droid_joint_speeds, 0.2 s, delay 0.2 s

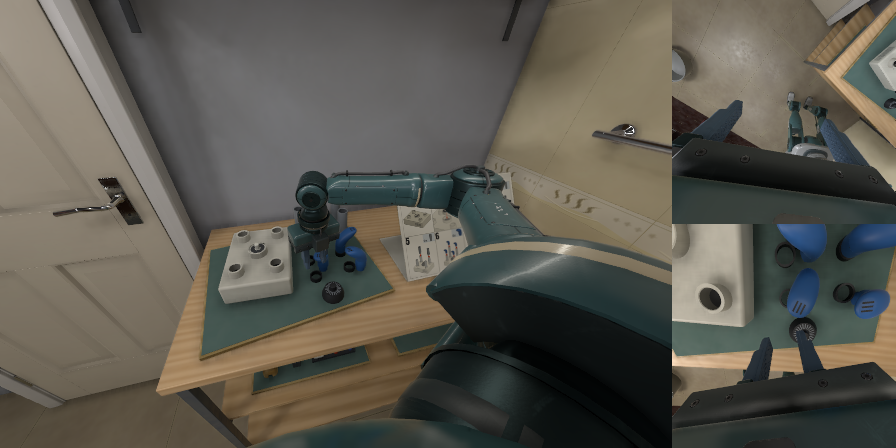R joints 79 62 -83 110 80 -87 -120, 443 -288 137, 8 -2 -100, -20 -98 0, 34. L joints -23 143 40 74 136 -105 20, 435 323 496, 0 0 -100, 0 -100 0, 110. Torso joints 467. Base. Head -41 36. Camera 95 -58 549, 61 -53 -58, -66 -75 0

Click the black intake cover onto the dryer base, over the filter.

[-0.20, 0.13, -0.09, 0.06, -0.17, 0.23, -0.02, 0.69, 0.00, 0.00, 0.00, 0.00, 0.00, 0.00, 0.00, 0.00, 0.000, 0.000, 0.000, 0.00, 0.00, 0.00]
